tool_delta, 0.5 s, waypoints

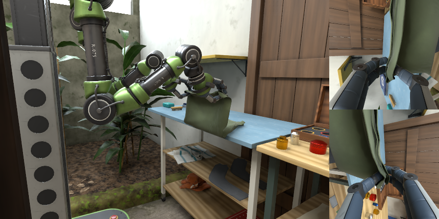R 233 80 817, 76 34 55, 27 -94 20, 0, tips 0 -9 146, 12 7 147, -12 8 148. L 128 80 998, 86 34 37, -31 94 -14, 0, tips 0 17 143, 12 0 145, -12 1 146. Base. Camera 1073, 0 18 98, 100 0 0

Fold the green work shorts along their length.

R500512567518503499500t500528483i500478488m500476488 L487489562483497499500t500480491i500515492m500519489 B500500500
